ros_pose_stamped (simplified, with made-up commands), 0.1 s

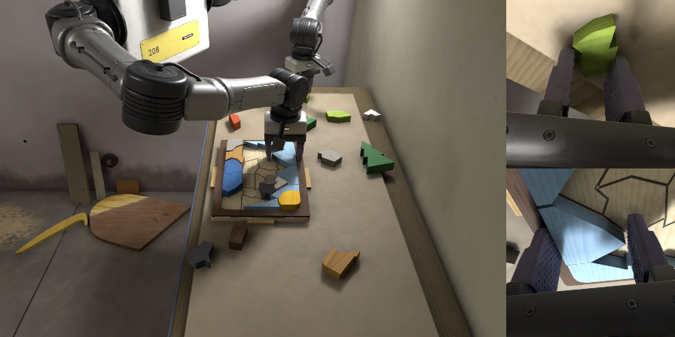R 467 -30 45, 0 1 -100, -81 -58 -1, 61. L 322 284 43, 0 -1 -100, -39 -92 0, 30. Base. Camera 915 -758 653, -47 64 -61, 80 60 0
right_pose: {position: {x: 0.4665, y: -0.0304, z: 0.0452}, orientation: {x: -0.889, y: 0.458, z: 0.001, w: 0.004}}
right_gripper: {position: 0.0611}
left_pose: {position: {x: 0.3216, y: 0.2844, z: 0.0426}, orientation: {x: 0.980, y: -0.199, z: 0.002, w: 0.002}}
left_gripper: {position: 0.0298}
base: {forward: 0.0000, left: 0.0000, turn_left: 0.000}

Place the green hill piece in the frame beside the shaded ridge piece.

right_pose: {position: {x: 0.4665, y: -0.0304, z: 0.0507}, orientation: {x: -0.889, y: 0.458, z: 0.001, w: 0.005}}
left_pose: {position: {x: 0.3215, y: 0.2844, z: 0.0491}, orientation: {x: 0.980, y: -0.199, z: 0.002, w: 0.002}}
left_gripper: {position: 0.0238}
base: {forward: 0.0001, left: 0.0000, turn_left: 0.000}
